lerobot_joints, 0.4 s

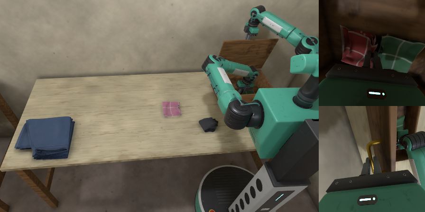R joints 107 1 -101 35 -71 98 -58, 772 -42 369, 0 0 -100, -100 -5 0, 10. L joints 89 7 -112 83 -89 73 -100, 573 -31 45, -1 9 -100, 7 -99 -10, 9. Torso joints 629. Base. Camera -552 677 1169, 67 -6 -74, -6 -100 3
{"right_j1.pos": 107.1, "right_j2.pos": 0.5, "right_j3.pos": -100.7, "right_j4.pos": 35.4, "right_j5.pos": -71.5, "right_j6.pos": 97.9, "right_j7.pos": -58.4, "right_grip.pos": 9, "left_j1.pos": 89.0, "left_j2.pos": 6.6, "left_j3.pos": -112.2, "left_j4.pos": 82.9, "left_j5.pos": -89.0, "left_j6.pos": 73.2, "left_j7.pos": -99.6, "left_grip.pos": 8, "t1.pos": 629.4, "forward.pos": 0.0, "left.pos": 0.0, "turn_left.pos": 0.0}

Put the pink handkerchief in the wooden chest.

{"right_j1.pos": 107.3, "right_j2.pos": 0.5, "right_j3.pos": -100.6, "right_j4.pos": 35.4, "right_j5.pos": -71.5, "right_j6.pos": 97.9, "right_j7.pos": -58.6, "right_grip.pos": 6, "left_j1.pos": 88.8, "left_j2.pos": 6.2, "left_j3.pos": -111.8, "left_j4.pos": 82.7, "left_j5.pos": -89.4, "left_j6.pos": 72.5, "left_j7.pos": -99.2, "left_grip.pos": 25, "t1.pos": 629.5, "forward.pos": 0.0, "left.pos": 0.0, "turn_left.pos": 0.0}
